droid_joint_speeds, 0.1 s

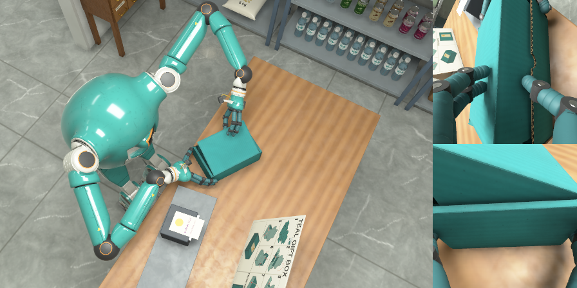R joints 81 51 -58 138 37 -49 133, 403 90 40, 34 83 -44, 93 -38 0, 126, tips 0 -87 138, 12 87 138, -12 85 140. L joints 86 126 -65 130 161 -42 -40, 404 247 116, 30 -75 -59, -67 27 -69, 42, tips 0 30 145, 12 -26 146, -12 -30 146. Torso joints 381. Base. Camera 803 -440 1572, -25 37 -89, 79 61 4

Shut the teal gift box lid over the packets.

[0.00, 0.00, 0.00, 0.00, 0.00, 0.00, 0.00, 0.00, 0.000, 0.000, 0.000, 0.000, 0.000, 0.000, 0.000, 0.000, 0.000, -0.27, -0.28, 0.66, -0.30, -0.56, -0.68, 1.16, 0.68, 0.000, 0.026, 0.003, 0.000, 0.000, 0.000, 0.000, -0.024, 0.000, 0.000, 0.000, 0.000, 0.00]
